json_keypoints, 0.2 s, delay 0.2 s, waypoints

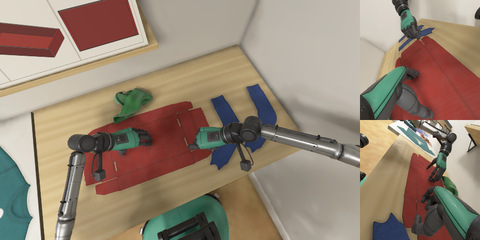R 402 -190 32, 3 6 -100, 37 93 7, 21, tips 17 22 106, 17 72 108, 6 44 74, -10 40 66, -21 39 59. L 505 50 16, 1 -2 -100, 1 100 -2, 96, tips 16 8 124, 21 -106 124, 4 -106 125, -13 -107 122, -28 -104 102. Base. Camera 300 -54 676, 35 -14 -93, -38 -93 0
{"right": {"points": [398.4, -197.7, 151.8, 394.6, -208.8, 30.7, 409.7, -171.1, 33.6], "thumb": [17.1, 22.1, 105.9], "index": [16.8, 72.2, 107.8], "middle": [6.2, 43.5, 74.3], "ring": [-9.9, 40.1, 66.2], "little": [-21.4, 39.2, 59.5]}, "left": {"points": [503.8, 52.6, 135.7, 505.5, 108.0, 14.4, 504.8, -8.0, 17.0], "thumb": [16.0, 8.0, 123.6], "index": [21.1, -105.7, 124.2], "middle": [4.2, -106.1, 125.5], "ring": [-12.5, -106.9, 121.5], "little": [-28.2, -104.4, 102.2]}, "base": [0.0, 0.0, 0.000]}

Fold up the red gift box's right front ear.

{"right": {"points": [404.2, -228.3, 141.8, 403.0, -239.5, 20.6, 407.4, -199.1, 23.7], "thumb": [17.1, 21.9, 105.9], "middle": [6.2, 43.6, 74.7], "ring": [-10.5, 40.1, 66.0], "little": [-20.7, 38.7, 59.6]}, "left": {"points": [504.0, 51.0, 121.3, 502.7, 109.0, 1.3, 502.9, -7.0, 1.3], "thumb": [15.9, 7.2, 124.0], "middle": [4.2, -110.2, 125.5]}, "base": [0.0, -0.3, 0.000]}
